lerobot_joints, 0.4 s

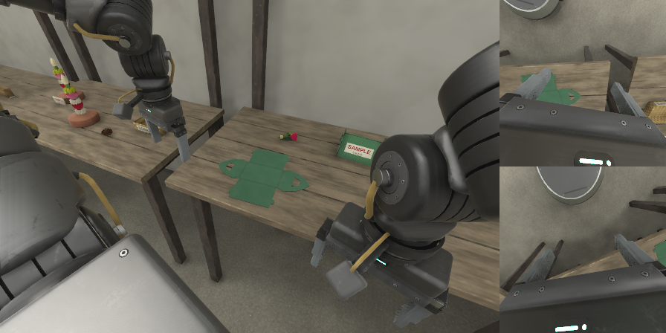R joints 125 -4 -89 121 -69 29 -139, 314 28 177, 0 0 -100, 0 100 0, 110. L joints 0 132 -5 125 -59 31 132, 334 505 185, 0 0 -100, 0 100 0, 110. Torso joints 608. Base. Head 41 41. Camera 113 55 513, 58 49 -65, 65 -76 0
{"right_j1.pos": 125.5, "right_j2.pos": -3.6, "right_j3.pos": -89.0, "right_j4.pos": 121.0, "right_j5.pos": -68.7, "right_j6.pos": 29.0, "right_j7.pos": -139.5, "right_grip.pos": 100, "left_j1.pos": 0.0, "left_j2.pos": 132.1, "left_j3.pos": -4.9, "left_j4.pos": 124.8, "left_j5.pos": -59.4, "left_j6.pos": 30.9, "left_j7.pos": 131.6, "left_grip.pos": 100, "t1.pos": 608.0, "forward.pos": 0.0, "left.pos": 0.0, "turn_left.pos": 0.0, "pan.pos": 40.6, "tilt.pos": 40.6}

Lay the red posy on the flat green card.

{"right_j1.pos": 125.5, "right_j2.pos": -3.8, "right_j3.pos": -88.9, "right_j4.pos": 120.8, "right_j5.pos": -68.7, "right_j6.pos": 29.1, "right_j7.pos": -139.5, "right_grip.pos": 100, "left_j1.pos": 0.0, "left_j2.pos": 132.0, "left_j3.pos": -5.0, "left_j4.pos": 124.8, "left_j5.pos": -59.5, "left_j6.pos": 30.9, "left_j7.pos": 131.5, "left_grip.pos": 100, "t1.pos": 608.0, "forward.pos": 100.1, "left.pos": 10.6, "turn_left.pos": 12.6, "pan.pos": 40.6, "tilt.pos": 40.6}
